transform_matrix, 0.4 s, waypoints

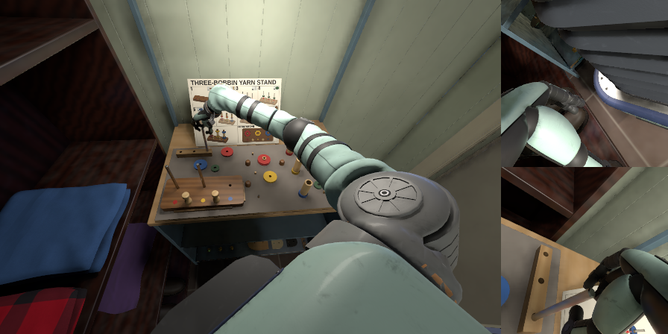R 649 -228 963, 0 0 -100, 87 50 0, 14, tips 14 21 91, 14 58 92, 5 37 62. L 39 247 467, -25 13 -96, -85 44 28, 81, tips 13 10 103, 18 -89 104, 3 -90 105. Base. Head -36 48. Camera 87 -46 1434, 50 -39 -77, -58 -81 4
right matrix: -0.498 0.867 0.001 0.649 0.867 0.498 0.002 -0.228 0.001 0.002 -1.000 0.963; gripper: 0.014; thumb: 0.014 0.021 0.091; index: 0.014 0.058 0.092; middle: 0.005 0.037 0.062
left matrix: -0.461 -0.851 -0.252 0.039 -0.887 0.442 0.130 0.247 0.001 0.284 -0.959 0.467; gripper: 0.081; thumb: 0.013 0.010 0.103; index: 0.018 -0.089 0.104; middle: 0.003 -0.090 0.105
base: 0.000 0.000 0.000
head: -0.621 0.836

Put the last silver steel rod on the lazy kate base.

right gripper: 0.005; thumb: 0.015 0.026 0.091; index: 0.015 0.050 0.092
